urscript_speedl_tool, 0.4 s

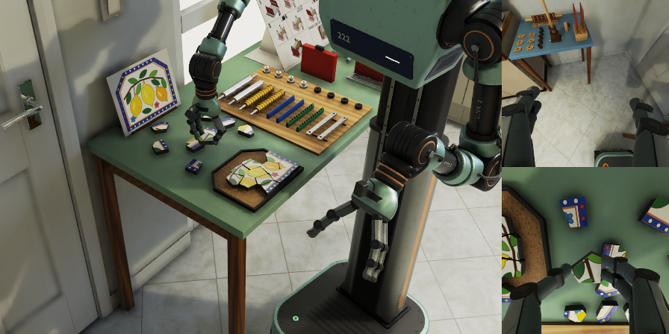R -111 1066 1464, 0 100 0, -82 0 57, 40, tips 0 -29 145, 12 29 146, -12 28 147. L 183 832 787, -52 70 -49, -62 8 78, 126, tips 0 75 145, 12 -74 147, -12 -74 147. Base. Camera 1130, 1 63 78, 100 -2 0

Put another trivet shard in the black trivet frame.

speedl(in_tool([-0.094, -0.249, 0.004, 0.01, 0.00, 1.33]), a=5) # right
rq_move(203) # right
set_thumb([0.000, 0.000, 0.000]) # right
set_index([0.000, 0.000, 0.000]) # right
set_middle([0.000, 0.000, 0.000]) # right
speedl(in_tool([0.000, -0.001, 0.000, 0.00, 0.00, 0.00]), a=5) # left
rq_move(0) # left
set_thumb([0.000, 0.000, 0.000]) # left
set_index([0.000, 0.000, 0.000]) # left
set_middle([0.000, 0.000, 0.000]) # left
set_base([0.000, 0.000, 0.000])
